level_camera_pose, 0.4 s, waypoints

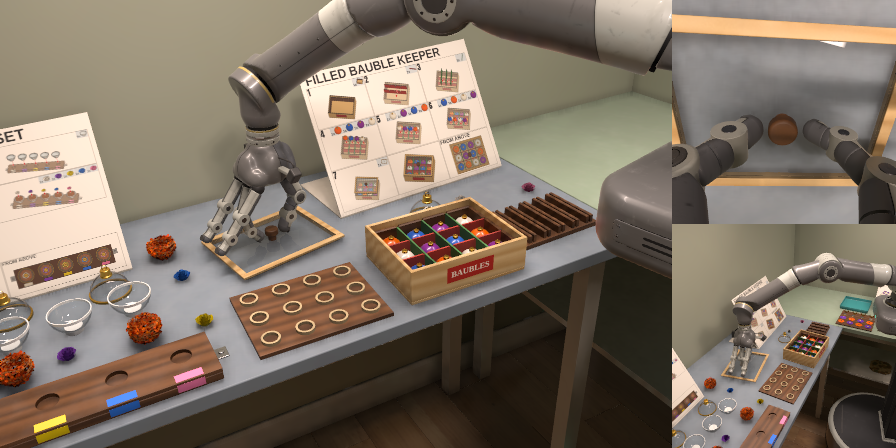R -167 617 1097, -4 100 -2, -80 -4 -59, 34, tips 0 -30 175, 30 120 161, 0 27 178, -30 119 162. Base. Camera 1455, -3 49 87, 100 7 0
R458654524496600498420496441034t500500500i500500500m500500500r500500500 B500500500

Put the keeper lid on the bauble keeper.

R458654524496600498420496441020t500508501i500505495m500491500r500506494
